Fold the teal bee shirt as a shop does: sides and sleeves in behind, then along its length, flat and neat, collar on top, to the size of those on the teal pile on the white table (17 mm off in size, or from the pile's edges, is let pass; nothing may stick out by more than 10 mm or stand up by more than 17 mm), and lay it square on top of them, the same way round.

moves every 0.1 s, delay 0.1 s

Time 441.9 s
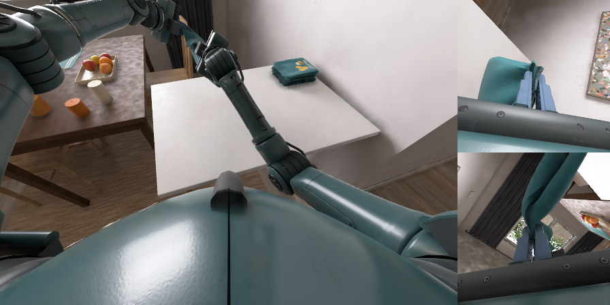C554 R480556399473518595447579469007e536582295 L461552428544546577544414526007e422526312 E500554

B533462488
B533461487
B534460487
B535460487
B534461487
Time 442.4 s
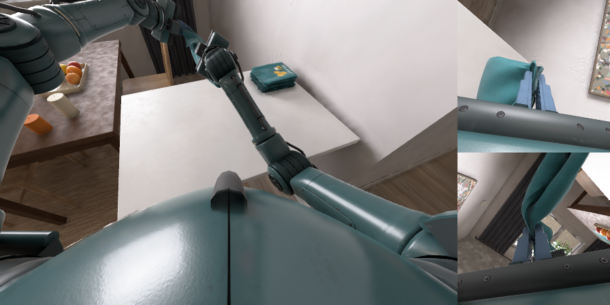C554 R480556399473518594447579469007e533582294 L461552428544546577544414526007e419526310 E500554

B534460487
B534460487
B534461487
B533462488
B532462488
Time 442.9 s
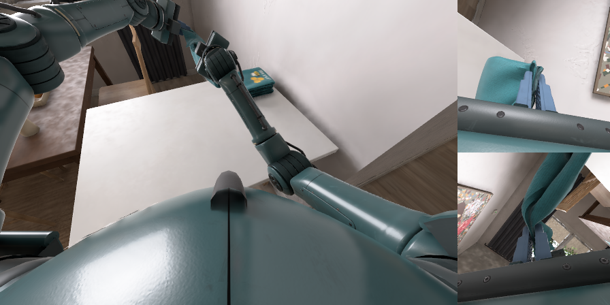C554 R480556399473518594447579469007e535582295 L461552428544546577544414526007e421526312 E500554

B532463488
B531465489
B530466489
B528467489
B526469490
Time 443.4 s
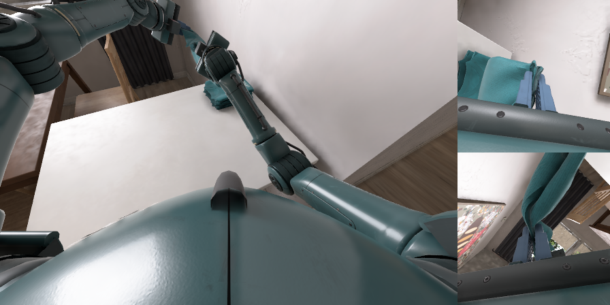C554 R480556399473518594447579469007e535582295 L461552428544546577544414526007e421526312 E500554

B525471491
B523473492
B522475492
B520477492
B518480493
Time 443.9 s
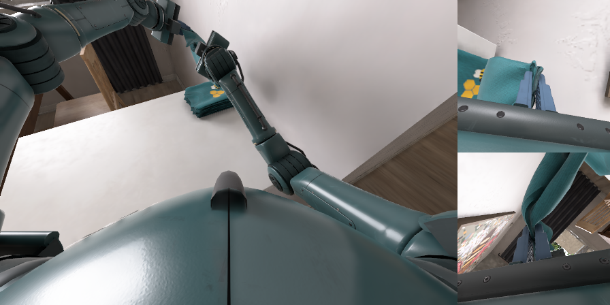C554 R480556399473518594447579469007e535582295 L461552428544546577544414526007e421526312 E500554

B516482494
B514484495
B512487496
B509490497
B506492497
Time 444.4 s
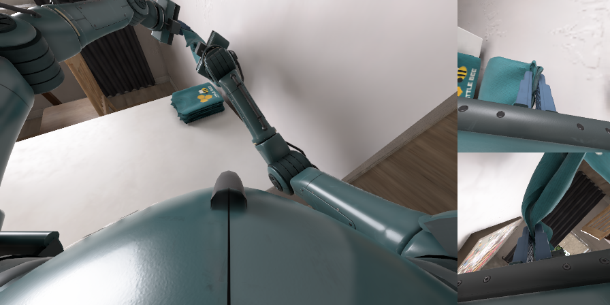C554 R480556399473518594447579469007e534582295 L461552428544546577544414526007e420526311 E500554

B504495498
B502498499
hold
hold
hold
